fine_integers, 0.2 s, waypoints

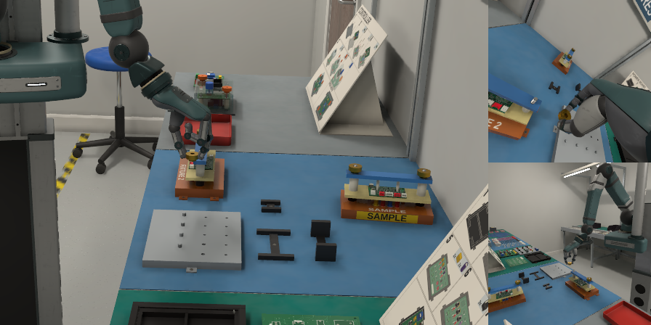R 251 398 116, 3 5 -100, 45 89 6, 10, tips 15 29 124, 15 63 125, 6 45 63. Base. Camera 1731 137 679, -91 22 -36, 22 97 4
25055,39834,11609,7278,30327,907,1003,1527,2895,12426,1514,6337,12526,631,4458,6274,0,0,0

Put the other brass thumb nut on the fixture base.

20246,41867,12594,5571,30805,887,0,1628,4343,12041,1760,4888,12097,630,4467,6269,0,0,0
